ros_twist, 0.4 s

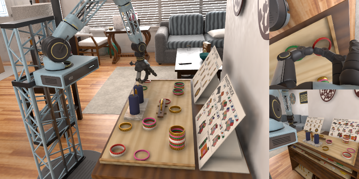R 354 526 38, 3 13 -99, 22 97 13, 0, tips 0 -14 158, 30 116 164, 0 7 160, -30 115 165. Base. Camera 1045 -1046 723, -41 82 -40, 91 41 -7

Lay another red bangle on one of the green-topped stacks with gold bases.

twist: {linear: {x: 0.247, y: -0.012, z: 0.050}, angular: {x: 0.00, y: 0.00, z: -0.49}}
gripper: {position: 0.000}
thumb: {thumb_x: 0.000, thumb_y: 0.006, thumb_z: -0.002}
index: {index_x: 0.000, index_y: -0.029, index_z: 0.019}
middle: {middle_x: 0.000, middle_y: -0.008, middle_z: -0.004}
ring: {ring_x: 0.000, ring_y: -0.017, ring_z: 0.012}
cmd_vel: {linear: {x: 0.000, y: 0.000}, angular: {z: 0.000}}
